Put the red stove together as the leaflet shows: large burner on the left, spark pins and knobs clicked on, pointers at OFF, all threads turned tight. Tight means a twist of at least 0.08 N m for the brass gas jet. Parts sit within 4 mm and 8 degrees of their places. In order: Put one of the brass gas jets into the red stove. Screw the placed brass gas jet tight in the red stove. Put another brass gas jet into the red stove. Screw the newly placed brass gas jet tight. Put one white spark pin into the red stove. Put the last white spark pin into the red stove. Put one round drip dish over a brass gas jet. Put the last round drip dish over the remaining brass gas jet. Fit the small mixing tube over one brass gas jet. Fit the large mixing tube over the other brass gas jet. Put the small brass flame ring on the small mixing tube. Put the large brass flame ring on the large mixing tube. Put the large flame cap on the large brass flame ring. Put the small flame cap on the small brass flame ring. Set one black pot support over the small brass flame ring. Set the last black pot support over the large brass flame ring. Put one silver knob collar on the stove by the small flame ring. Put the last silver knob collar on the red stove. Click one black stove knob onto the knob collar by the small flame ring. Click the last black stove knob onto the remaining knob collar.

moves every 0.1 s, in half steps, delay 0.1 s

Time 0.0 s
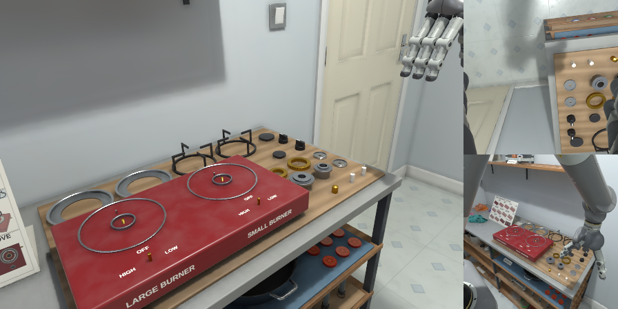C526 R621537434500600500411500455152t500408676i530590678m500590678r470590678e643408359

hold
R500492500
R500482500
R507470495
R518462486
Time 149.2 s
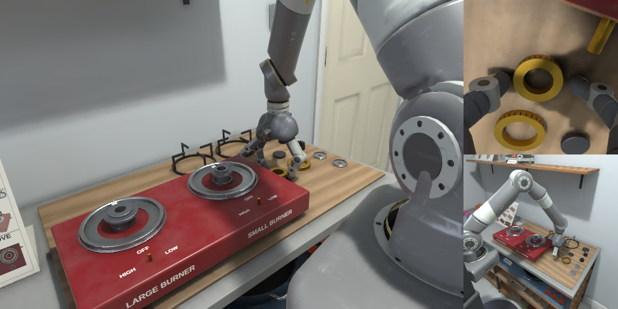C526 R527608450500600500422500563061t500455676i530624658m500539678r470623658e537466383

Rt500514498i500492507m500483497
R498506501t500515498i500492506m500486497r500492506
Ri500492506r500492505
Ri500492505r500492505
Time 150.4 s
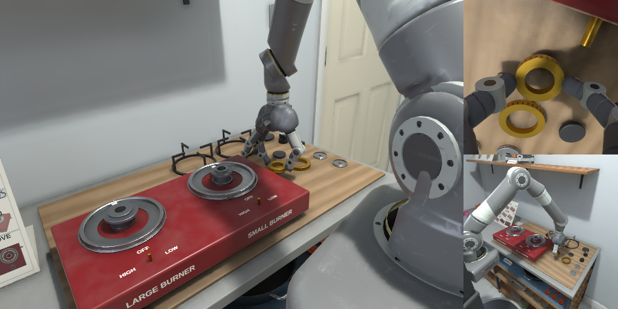C526 R526598449500600501422499562049t500461676i530600674m500534678r470597675e537461378

R475414479500496500500
R464418467498494501500
R450432457497492499500
R438448447499490498500
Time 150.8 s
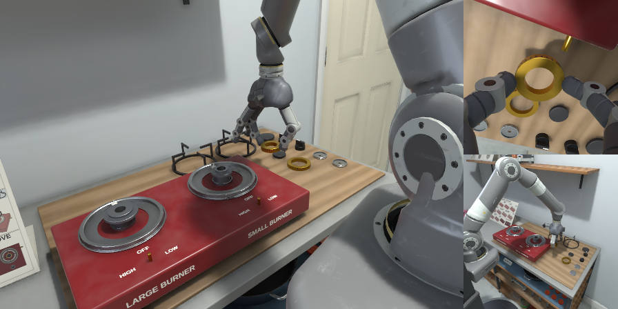C526 R519580442499600501419499559049t500461676i530599675m500534678r470595676e536451365

R428470439500488500500
R426486438500488500500
R428494439497488499500
R429498440497490499500
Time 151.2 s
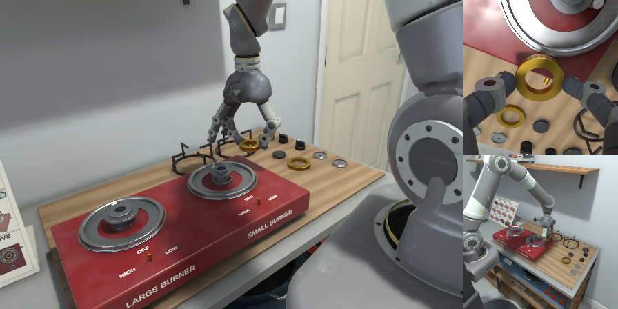C526 R503576429500600501414500551049t500461676i530599675m500534678r470595676e533446356

R438500447500492500500
R449502455498492501500
R459502465498494501500
R470502473
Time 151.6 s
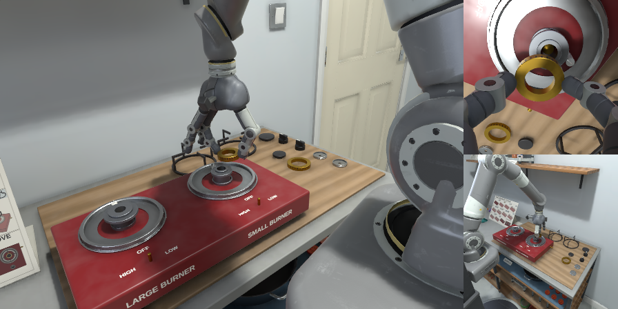C526 R491576418500600500411500546049t500461676i530599675m500534678r470595676e529445352

R482502483
R491502491
R496502497
hold
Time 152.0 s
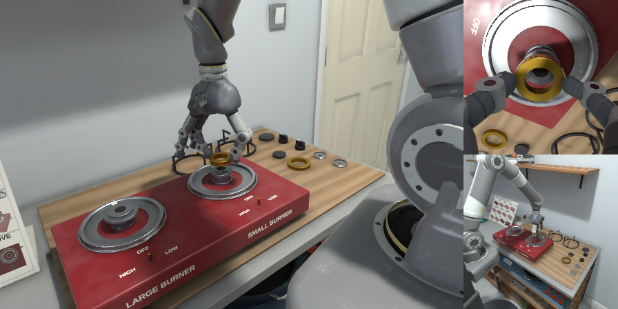C526 R488577416500600500411500546049t500461676i530599675m500534678r470595676e528445351

hold
hold
R501506502499500503500
R500514504498500505500
R500520504
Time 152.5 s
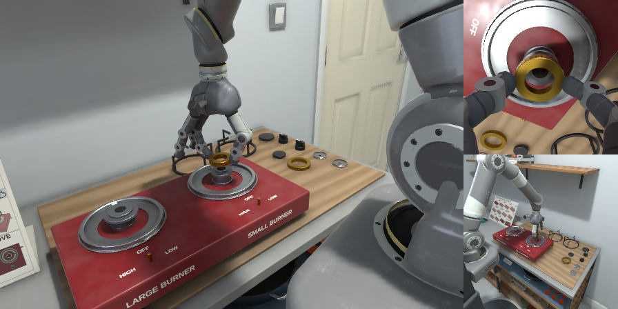C526 R488578416499600499411499546049t500461676i530599675m500534678r470595676e529445353

R502520504499500503500
R500518500
R500514500
R500508500
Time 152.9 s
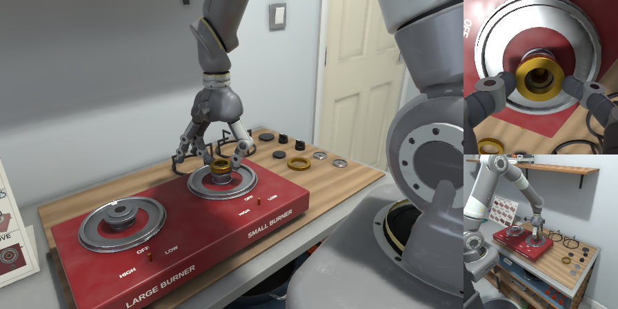C526 R488582417497600499411498546049t500461676i530599675m500534678r470595676e528447355

R500504500
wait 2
Rt500506499m500491498
R500498500t500501500m500499500
Rt500498500m500501500
R500494500t500497500m500503500
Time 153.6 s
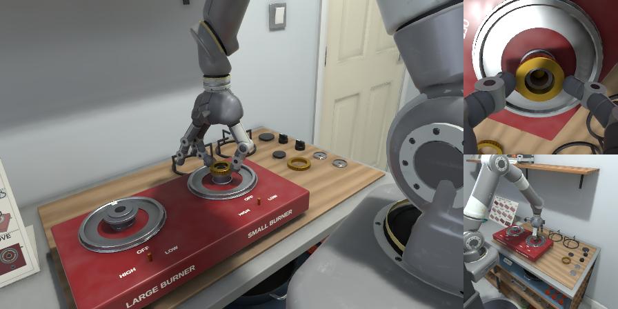C526 R488583417497600499411498546052t500460676i530599675m500535678r470595676e528447355

R500484500t500496500m500503500
R504476503t500499500m500500499
R520478516500498500500t500492500i500512493m500509500r500513493
R540484533t500487500i500516490m500515500r500520489
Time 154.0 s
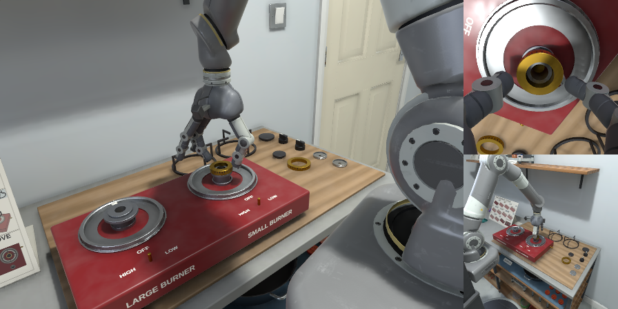C526 R490579418497600499411498545057t500457676i530600674m500538677r470597675e530445354

R560490549499496498500t500488500i500520487r500520488
R571494557499492498500i500513490r500517488
R576498561500492500500i500511491m500504500r500511491
R576500561502492499500r500508493
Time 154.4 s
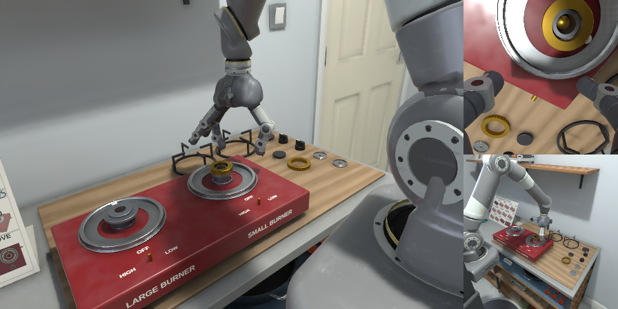C526 R504577430497600499409498541082t500446676i530620661m500552678r470620661e535447359

R576500561502492499500r500505496
R576500561502490499500i500502498
R576502561501490497500
R575508560501492497500i500501499
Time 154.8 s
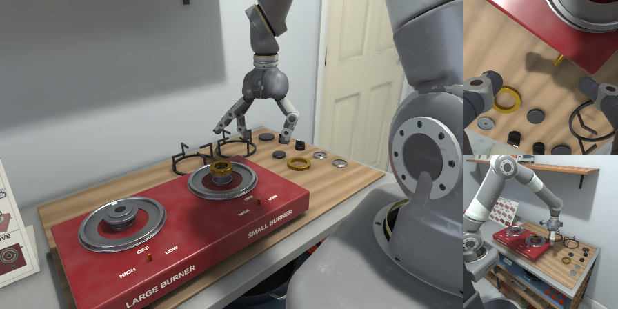C526 R522577444498600499406499534083t500446676i530624657m500552678r470625657e540451366

R572514559502492499500
R571520560502492499500
R566532555502492499500
R560544548502494499500
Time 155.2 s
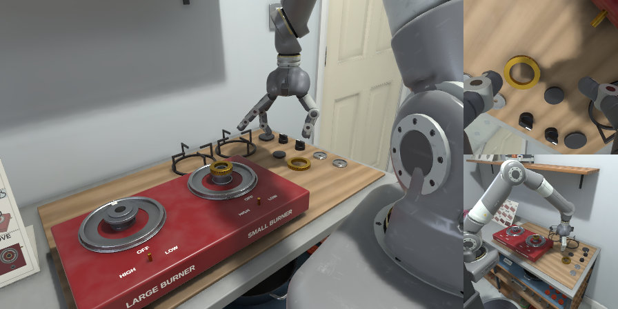C526 R537582457499600499404499528083t500446676i530625657m500552678r470625657e546458376

R544552535
R528552523502498499500
R514546513
R506536503
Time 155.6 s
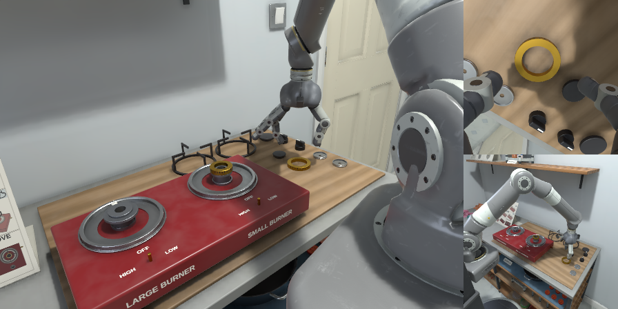C526 R545593463499600499403499526083t500446676i530625657m500552678r470625657e549465384

R503524501
R501512502
hold
R500502500
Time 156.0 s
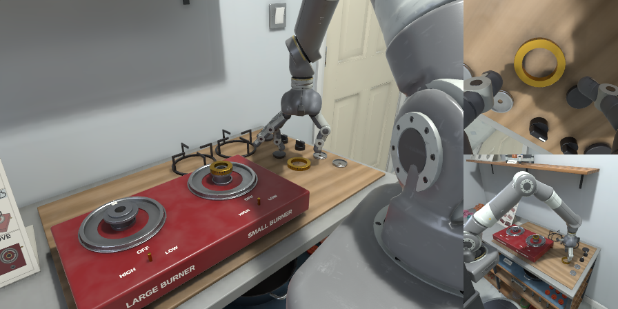C526 R545597463499600500403499526083t500446676i530625657m500552678r470625657e549467385

R499500498
hold
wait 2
R500510500
R499522498
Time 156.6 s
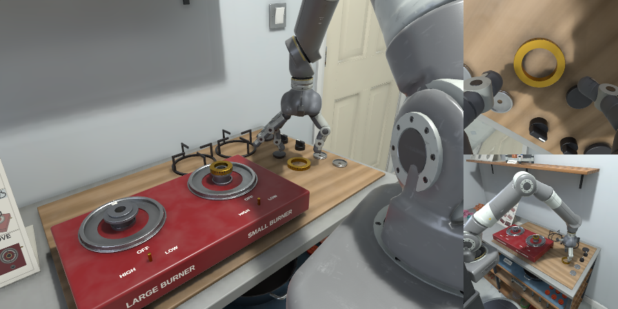C526 R545598463499600500403499526083t500446676i530625657m500552678r470625657e549467386

R499536498
R497542499
R500538500
R500530500m500499500
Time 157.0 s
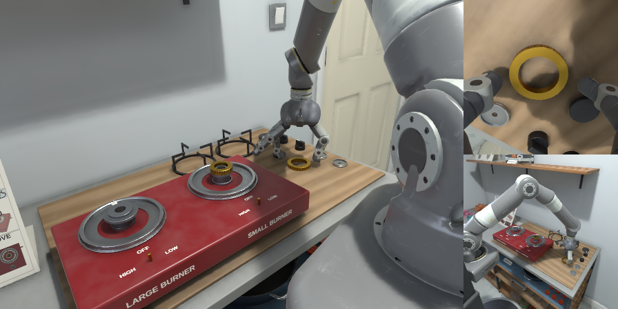C526 R545606463499600500403500526083t500446676i530625657m500552678r470625657e549472389

R500518500t500504500i500498502m500494500r500499501
R500510500t500503500i500500501m500497500r500500499
Rt500505500i500498502m500493500r500499501
Rt500510499i500494505m500486499r500495504
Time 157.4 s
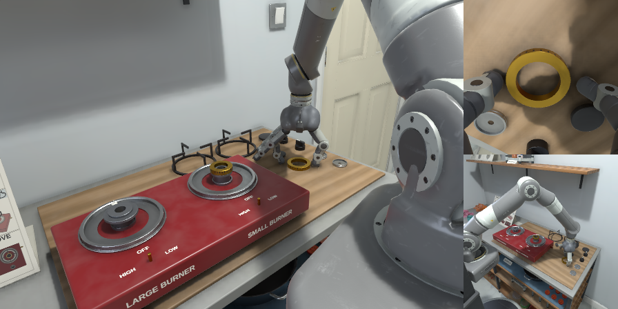C526 R545608463499600500403499526081t500446676i530625657m500551678r470624658e549473390

Rt500514499i500491507m500480498r500493506
Rt500514499i500491507m500481498
Rt500515499i500494504m500484498r500492506
Rt500515498i500497502r500492506
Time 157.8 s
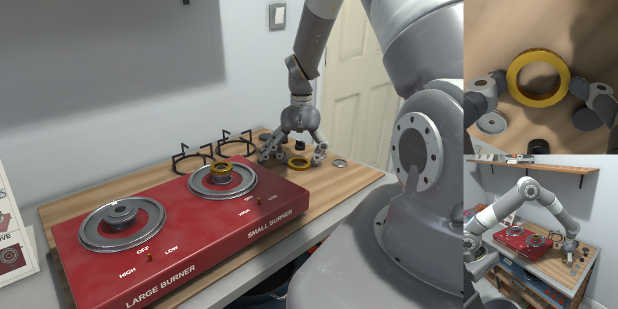C526 R545608463500600500403500526066t500452676i530609669m500541677r470617663e549473390

Rt500515498m500484497r500492506
Ri500502499r500492505
Rr500492505
R497502499r500492505
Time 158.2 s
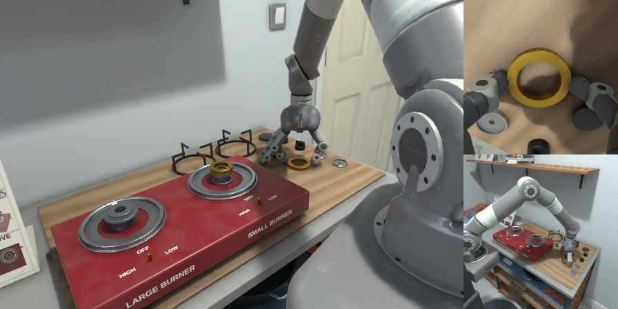C526 R545608463500600500403500526065t500453676i530607671m500541677r470607670e549473390

R497494499i500501499r500492504
R497478499
R499458498
R494438492i500497502m500482497r500496502
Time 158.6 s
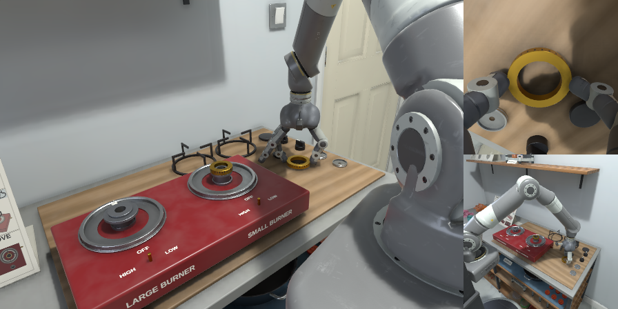C526 R544604463499600500403499526065t500453676i530608670m500542677r470599674e549470388

R483422486
R469418476
R453422464500500500500
R441434454i500500499r500498500
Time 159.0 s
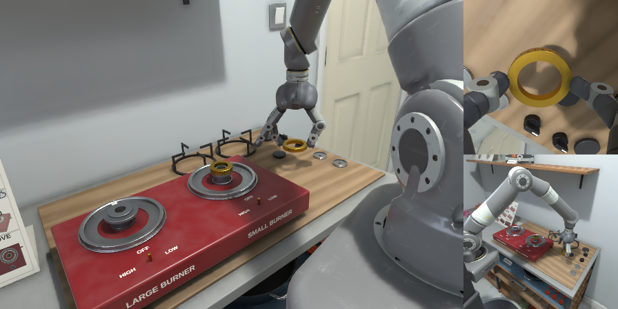C526 R538587458499600501403499526065t500453676i530605672m500542678r470596676e546459378

R433448447
R428462441i500500499r500499500
R422472440i500495502
R421480438i500493504
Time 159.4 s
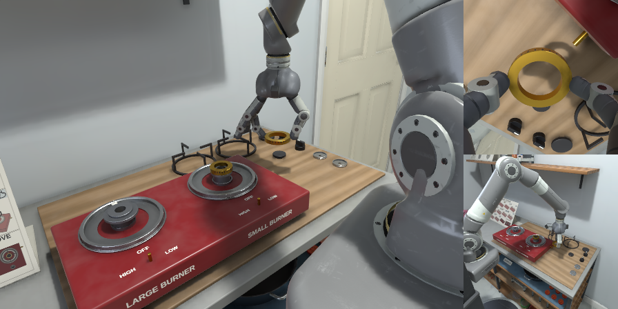C526 R522578445499600501403499526065t500453676i530603672m500542678r470594676e541451366

R421488438i500492504
R421492438
R421496438
R421498438
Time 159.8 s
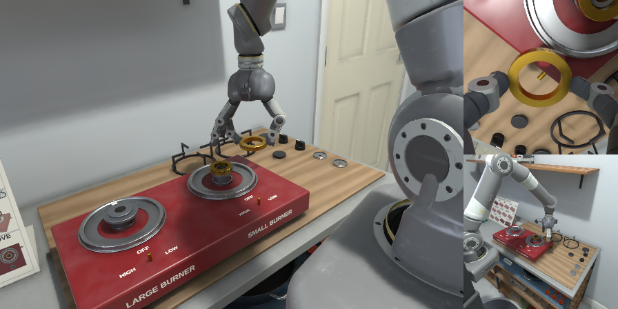C526 R504576431499600501403499526065t500454676i530596676m500542678r470594676e535446358

R421498438
R420498436
R420500436
R420500439
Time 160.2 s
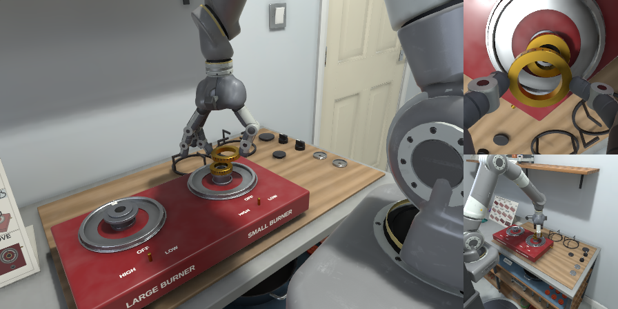C526 R486576417500600500403499526065t500454676i530596676m500542678r470594676e529445352

R420498439
R420498436
R421500438
R421500438
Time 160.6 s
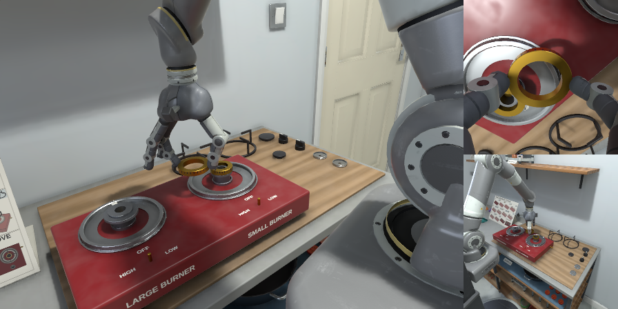C526 R469576403500600500403499526065t500454676i530596676m500542678r470594676e523445348

R420500436
R421498438
R425500440
R432502446
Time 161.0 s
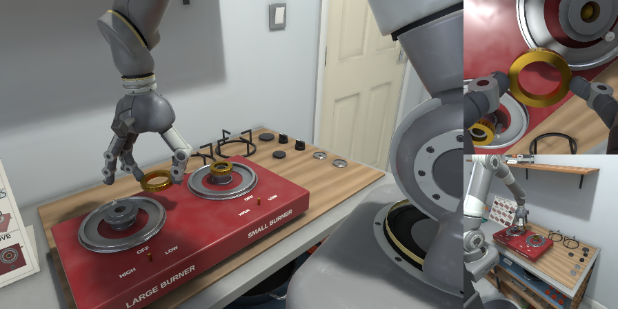C526 R451576389500600500403500526065t500454676i530596676m500542678r470594676e516446344

R441500454
R452500462
R462502471
R473502480
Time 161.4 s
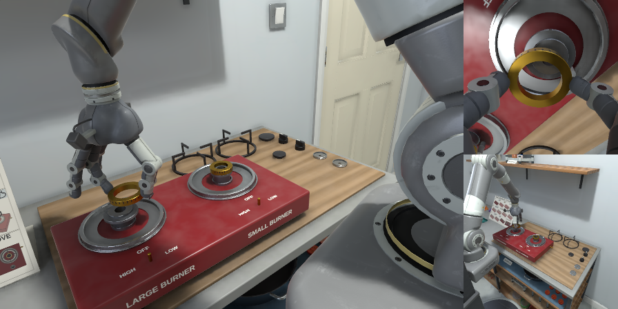C526 R440577380500600500403500526065t500454676i530596676m500542678r470594676e510448343

R485500490
R494500494
hold
hold
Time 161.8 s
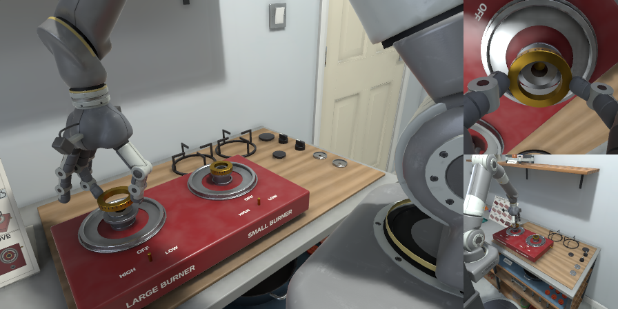C526 R438577378499600500403499526065t500454676i530596676m500542678r470594676e509449342

hold
R501506502498500501500
R502514504496500502500
R502518504497500504500
R503520501
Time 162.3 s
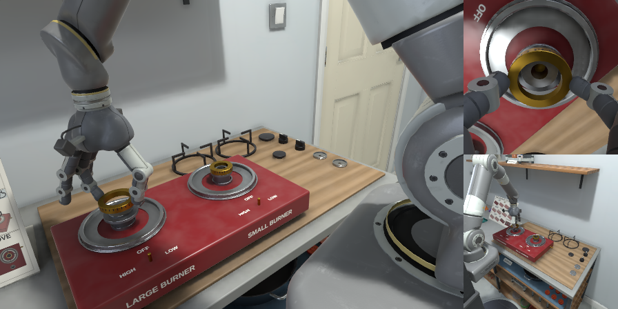C526 R438579379498600499403499526065t500454676i530596676m500542678r470594676e508449344

R501516497498500501500
R499512498
R501508502
R501506502
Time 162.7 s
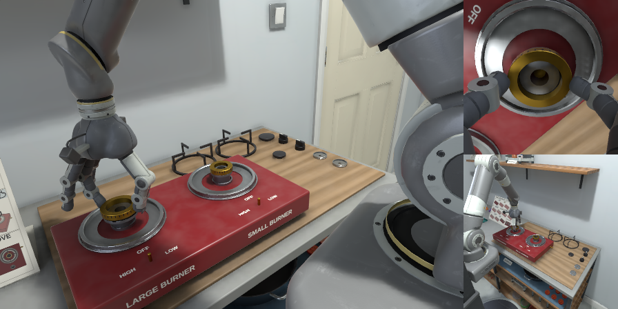C526 R438583379498600498403498526065t500454676i530596676m500542678r470594676e507451345

R500502500
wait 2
Rt500509499i500499500m500486497
Rt500503500m500495500
R500496500t500499500i500501500m500501500
R500494500t500498500i500501500m500502500
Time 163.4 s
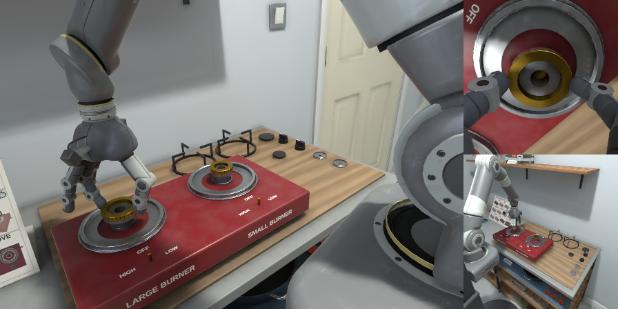C526 R438583379498600498403498526066t500453676i530595676m500543678r470594676e507451345

R500484500t500497500m500503500
R504474503t500499500m500500499
R513474520500506500500i500509495m500502500r500510495
R525482543500514500500i500517490r500517491
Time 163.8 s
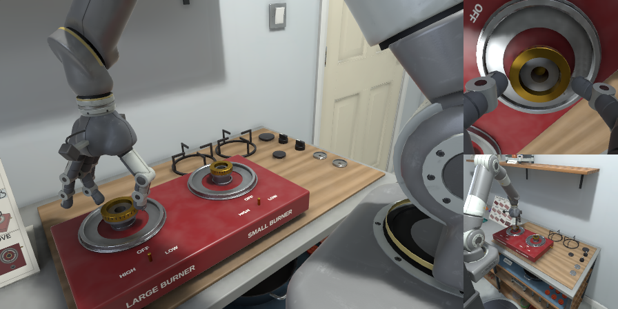C526 R438579379497600498404498526070t500451676i530596676m500545678r470595676e510449345

R542490566497524499500i500520488r500517491
R553496583496534500500i500516489r500516490
R558500591496540502500i500513490r500514490
R558500591496544502500i500509493r500512491
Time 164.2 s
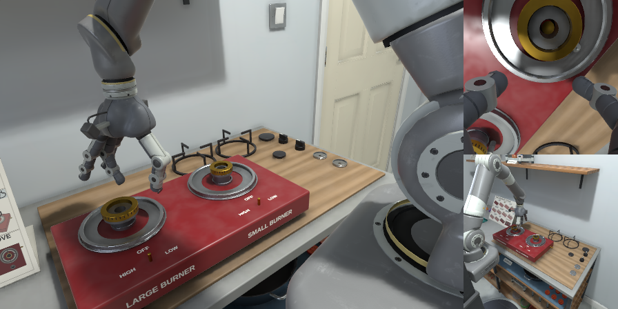C526 R448577395497600497411499546072t500451676i530616664m500546678r470614665e514449350

R557500590496548502500i500506495
R557500590497550504500
R558500591497554504500i500501499r500501499
R558500591497558504500r500502498
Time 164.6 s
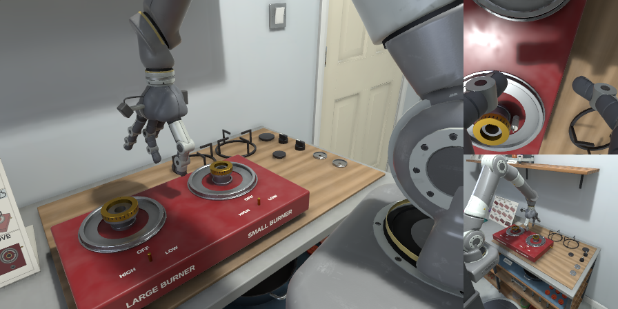C526 R461577415493600496435499576072t500451676i530623658m500546678r470623659e517451357

R557500590497560504500
R558500587497560504500
R558500587500560504500
R557500590501562506500r500503497
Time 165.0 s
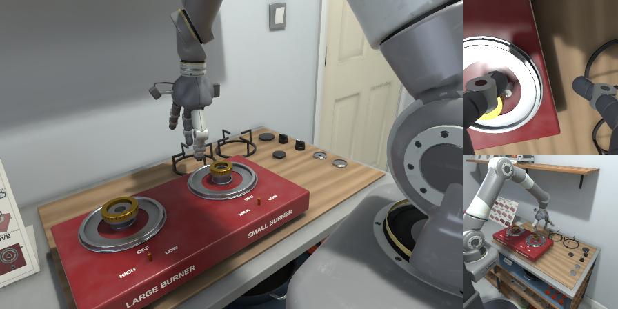C526 R474577435489599497477500597072t500451676i530625657m500546678r470623659e519455364

R557500590501564506500
R557500590502564504500
R556500588503564505500
R556500588503564505500
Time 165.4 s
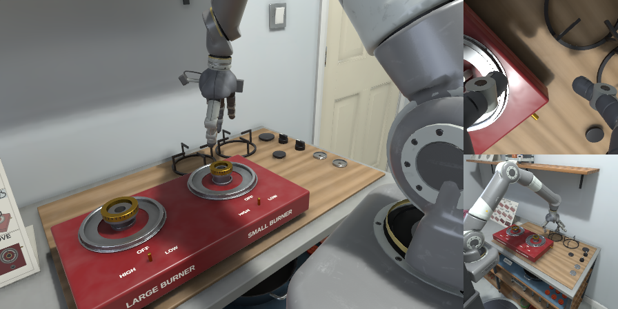C526 R486577456485599504526500597072t500451676i530625657m500546678r470622659e520460371

R558498587503562505500
R556500588505560504500
R556502588505558504500
R556502588506558503500
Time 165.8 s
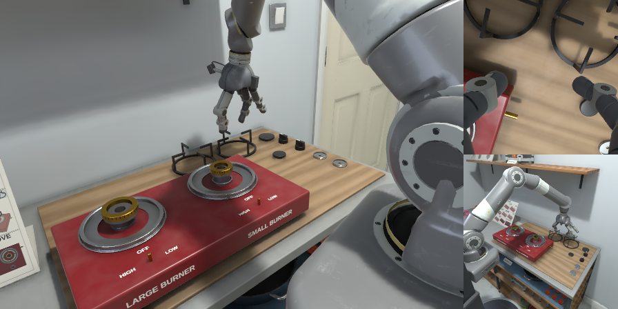C526 R499577476486598513568500573072t500451676i530625657m500546678r470622659e520468379

R555506591505554502500
R554510589505552502500
R554516589505548502500
R553520587505544502500
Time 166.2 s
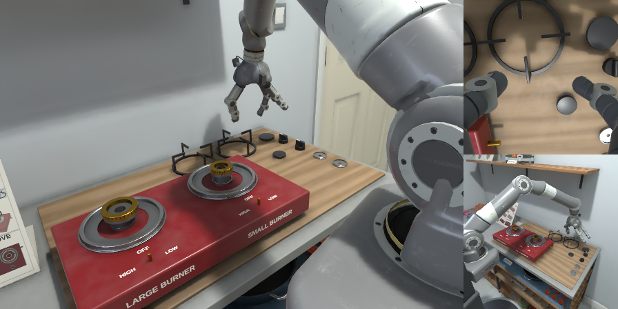C526 R512579496491598520592500539072t500451676i530625657m500546678r470622659e521482390

R551530582505538502500
R546540573504532500500
R536548558504522500500
R525552543504514500500
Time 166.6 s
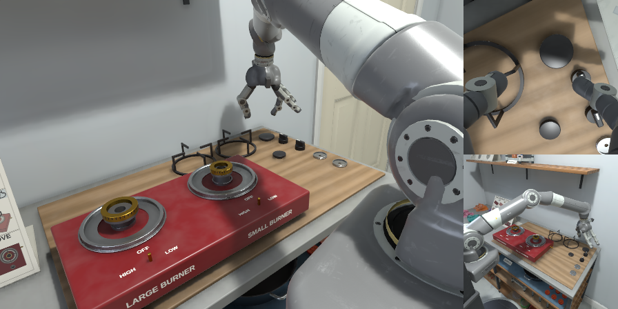C526 R523586513497597524599500512072t500451676i530625657m500546678r470622659e526502400

R516548525504510500500
R507540512
R503524505503502501500
R501514502
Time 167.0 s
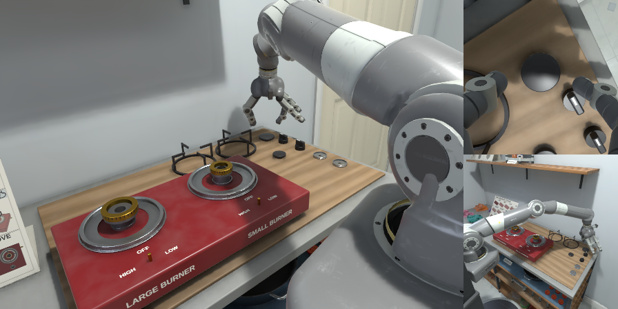C526 R526596518498597526600500506072t500451676i530625657m500546678r470622659e528510403

hold
hold
hold
hold
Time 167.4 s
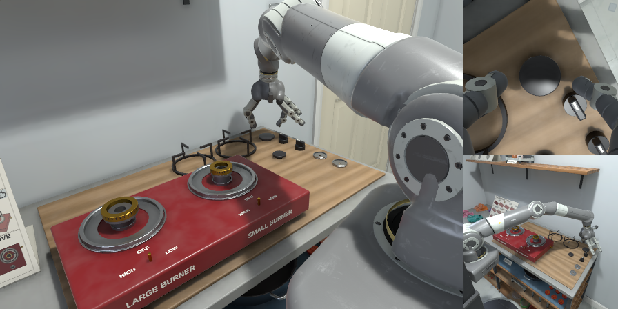C526 R526597518498597526600500505072t500451676i530625657m500546678r470622659e528510403

R499510498
R501522497
R503536496
R503542496
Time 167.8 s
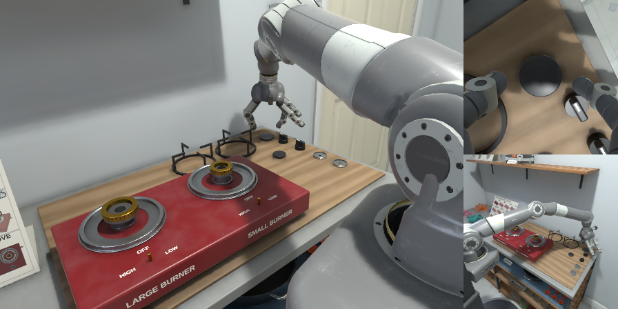C526 R526600518498597526600501505072t500451676i530625657m500546678r470622659e528512404

R501540497
R499532498t500503500m500498500r500502498
R500518500i500499501m500495500
R500508500i500501500m500498500
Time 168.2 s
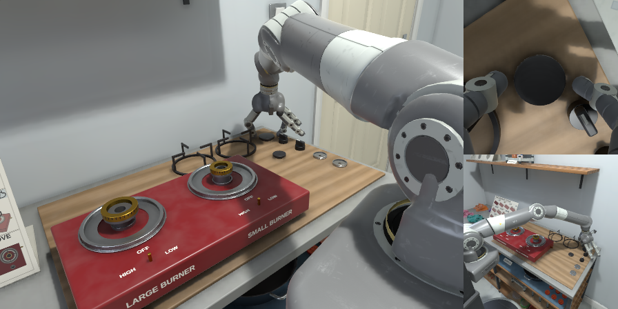C526 R526608517498596526600500505070t500452676i530625657m500545678r470622659e528515404

Rt500510500m500490500
Rt500512500m500488500
R499510498t500512500
R502510499t500504499i500499501m500495499
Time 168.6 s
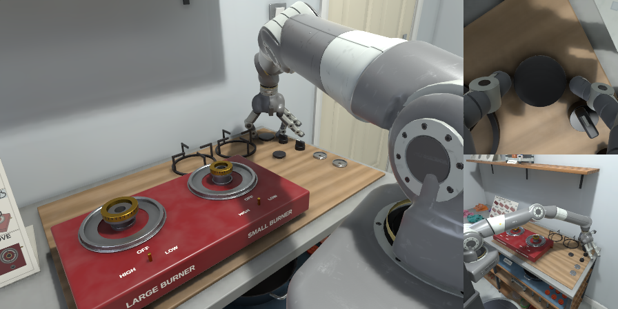C526 R526608517498596526600500506057t500458676i530624657m500539678r470621660e528515404

R502510499t500507498i500496503m500490498r500499501
Rt500510498i500492507m500484497r500495504
Ri500492507m500485497r500492506
Rt500511498i500492506m500484497r500491507
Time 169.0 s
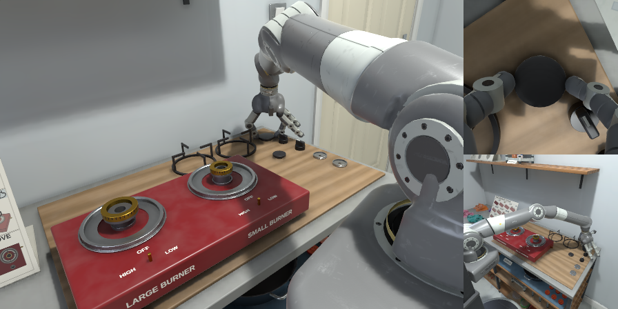C526 R526608517498596527600501506054t500460675i530620662m500537677r470618663e528515404

Rt500512498i500492506r500492506
Ri500492505r500492505
Ri500492505r500496503
R502504499i500493504r500497502
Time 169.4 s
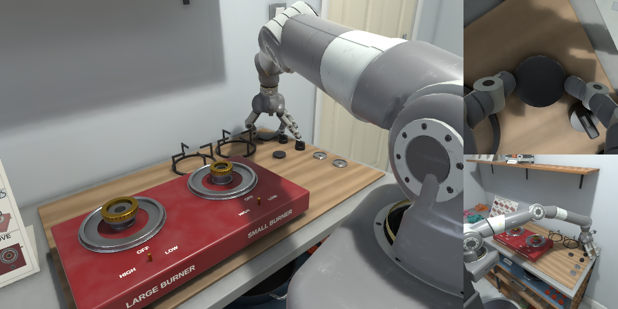C526 R526608517498596527600501506053t500460675i530610669m500537677r470608670e528515404

R502498499i500493504r500496502
R501482497i500493504r500499501
R498458496i500494503m500484497r500499500
R494434492t500511498i500495502m500484497r500498501
